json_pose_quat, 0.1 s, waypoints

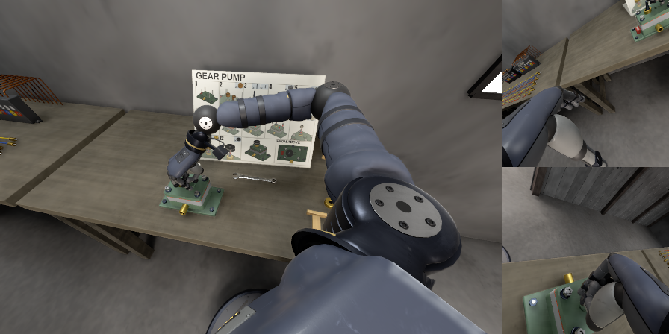R 475 -126 969, 0 0 -100, 14 99 0, 0, tips 21 44 80, 17 48 125, 6 43 74, -10 40 66, -22 38 60. L 400 399 1093, 0 0 -100, -87 50 0, 96, tips 15 12 123, 21 -106 124, 4 -106 125, -13 -107 122, -28 -104 102. Base. Head -42 48. Camera 109 -52 1419, 50 -45 -74, -67 -74 0
{"right": {"position": [0.475, -0.126, 0.969], "rotation": [0.002, -0.070, -0.998, -0.002], "gripper": 0.000, "thumb": [0.021, 0.044, 0.080], "index": [0.017, 0.048, 0.125], "middle": [0.006, 0.043, 0.074], "ring": [-0.010, 0.040, 0.066], "little": [-0.022, 0.038, 0.060]}, "left": {"position": [0.400, 0.399, 1.093], "rotation": [0.000, 0.502, -0.865, 0.002], "gripper": 0.096, "thumb": [0.015, 0.012, 0.123], "index": [0.021, -0.106, 0.124], "middle": [0.004, -0.106, 0.125], "ring": [-0.013, -0.107, 0.122], "little": [-0.028, -0.104, 0.102]}, "base": [0.000, 0.000, 0.000], "head": [-0.732, 0.838]}

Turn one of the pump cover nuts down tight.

{"right": {"position": [0.474, -0.126, 0.965], "rotation": [0.002, -0.076, -0.997, -0.001], "index": [0.017, 0.049, 0.125], "little": [-0.023, 0.038, 0.061]}, "left": {"position": [0.400, 0.398, 1.093]}, "base": [0.000, 0.000, 0.001], "head": [-0.717, 0.842]}
